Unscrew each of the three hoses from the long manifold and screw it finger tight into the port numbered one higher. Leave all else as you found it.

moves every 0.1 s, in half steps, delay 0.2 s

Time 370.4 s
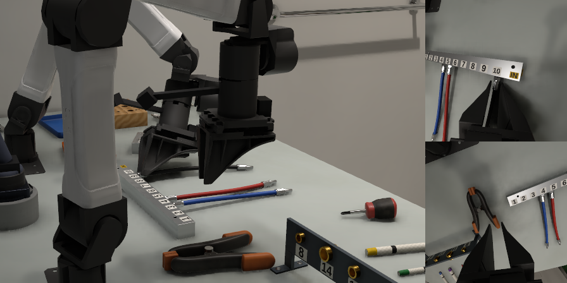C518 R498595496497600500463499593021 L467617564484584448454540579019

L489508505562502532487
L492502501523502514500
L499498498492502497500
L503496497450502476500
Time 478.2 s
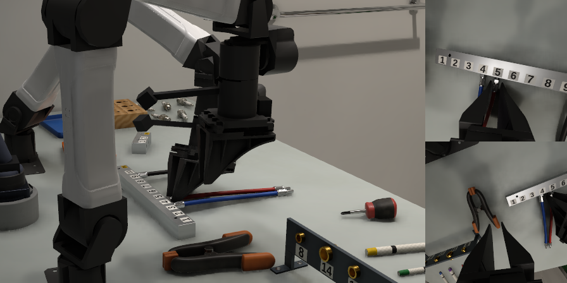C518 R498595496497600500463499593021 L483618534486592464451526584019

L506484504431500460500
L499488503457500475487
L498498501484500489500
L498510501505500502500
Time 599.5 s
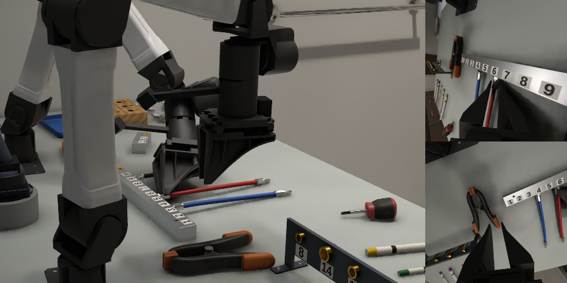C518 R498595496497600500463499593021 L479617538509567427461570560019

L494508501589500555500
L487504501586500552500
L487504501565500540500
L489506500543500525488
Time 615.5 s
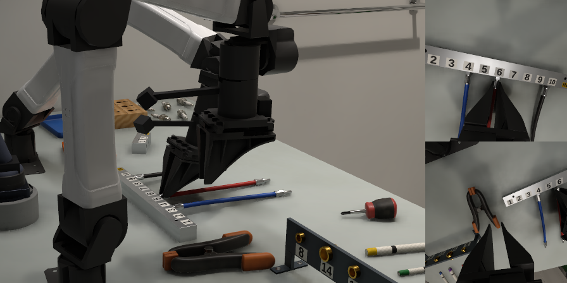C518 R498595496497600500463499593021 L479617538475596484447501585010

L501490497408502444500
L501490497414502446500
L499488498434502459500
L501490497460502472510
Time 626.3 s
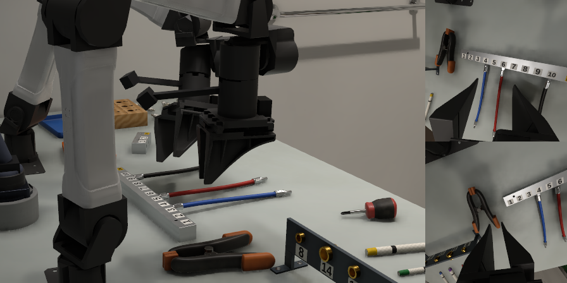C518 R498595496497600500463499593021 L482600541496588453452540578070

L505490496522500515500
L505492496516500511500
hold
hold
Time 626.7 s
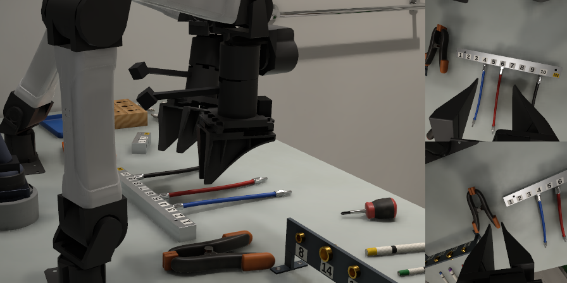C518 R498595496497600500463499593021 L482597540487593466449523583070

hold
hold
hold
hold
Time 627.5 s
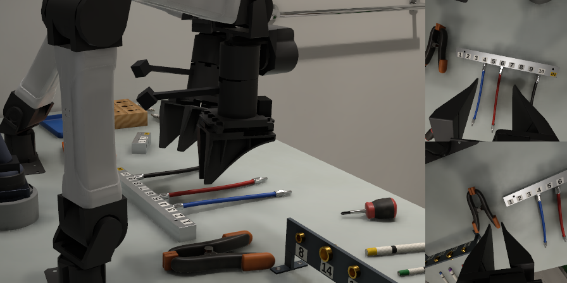C518 R498595496497600500463499593021 L482596540486593467448521583070

hold
hold
hold
hold
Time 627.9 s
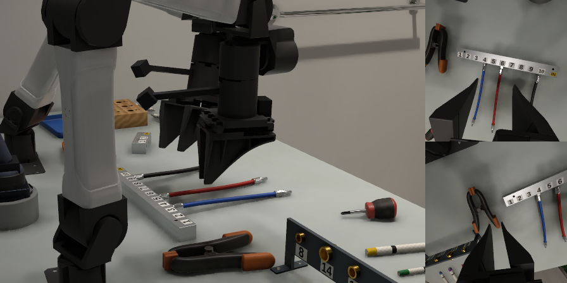C518 R498595496497600500463499593021 L482596540486593467448521583070

done
